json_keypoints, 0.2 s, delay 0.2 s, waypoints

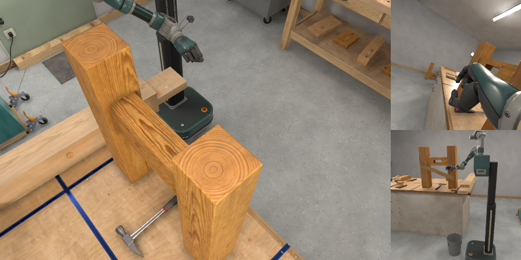R 519 -280 1257, 69 9 -71, 71 -25 66, 9, tips 18 30 106, 18 64 108, 6 44 74, -10 40 66, -22 39 60. Camera 1265 -947 2204, -44 37 -82, 66 75 -1
{"arm": {"points": [435.2, -290.7, 1343.1, 508.2, -276.2, 1247.8, 528.9, -283.3, 1267.1], "thumb": [17.5, 29.6, 106.2], "index": [17.9, 63.9, 108.1], "middle": [6.1, 43.5, 74.3], "ring": [-9.7, 39.9, 66.2], "little": [-21.5, 39.2, 59.8]}}

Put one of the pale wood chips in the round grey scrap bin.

{"arm": {"points": [389.5, -315.7, 1285.4, 433.1, -301.3, 1173.6, 458.7, -302.7, 1187.2], "thumb": [17.5, 29.4, 106.2], "index": [17.8, 64.0, 108.1], "middle": [6.0, 43.3, 74.1], "ring": [-9.8, 40.1, 66.1], "little": [-21.3, 39.2, 59.6]}}
